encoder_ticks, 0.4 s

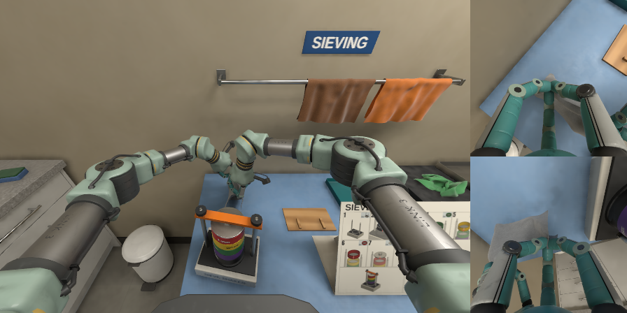R joints 91 12 -104 73 -107 82 88, 582 -11 944, 4 13 -99, -62 78 8, 1, tips 0 -10 145, 5 4 143, -8 3 144. L joints 81 15 -94 55 -91 50 -93, 710 5 947, 34 -53 -78, -45 -82 36, 1, tips 0 10 144, 6 1 142, -9 -4 144. Torso joints 416. Base. Head 0 36. Camera 116 0 1467, 81 0 -59, 0 -100 0
3084,2183,866,2875,830,2982,3048,1,0,-10,145,5,4,143,-8,3,144,2974,2221,977,2673,1013,2619,987,1,0,10,144,6,1,142,-9,-4,144,416,0,0,2048,2049,2457

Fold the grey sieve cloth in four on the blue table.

3057,2161,865,2843,826,2965,3048,0,0,1,138,-6,-3,135,6,-3,135,2948,2227,984,2656,1021,2608,956,0,0,1,139,-6,4,135,5,3,136,416,0,0,2048,2049,2455
